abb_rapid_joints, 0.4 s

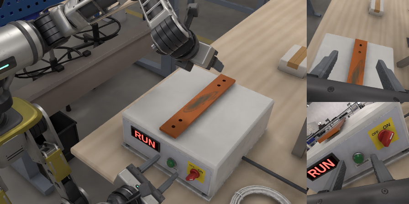R joints 60 7 -62 55 131 -50 117, 540 144 67, 0 99 -14, 94 -5 -33, 52. L joints 130 33 -124 82 -96 114 120, 496 360 255, 0 74 -67, 100 0 0, 80. Torso joints 424. Camera 849 -278 725, -48 59 -65, 77 63 0
T_ROB_R: MoveAbsJ [59.9,6.7,-61.9,55.4,131.5,-49.7,116.8], vmax, fine, tool0;
T_ROB_R: g_MoveTo 51.8;
T_ROB_L: MoveAbsJ [129.7,32.5,-124.4,81.6,-96.1,113.8,120.4], vmax, fine, tool0;
T_ROB_L: g_MoveTo 79.6;
Set_torso [423.7];

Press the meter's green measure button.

T_ROB_R: MoveAbsJ [60.7,18.5,-61.2,65.9,134.1,-52.2,120.7], vmax, fine, tool0;
T_ROB_R: g_MoveTo 69.9;
T_ROB_L: MoveAbsJ [129.7,32.5,-124.4,81.5,-96.1,113.8,120.3], vmax, fine, tool0;
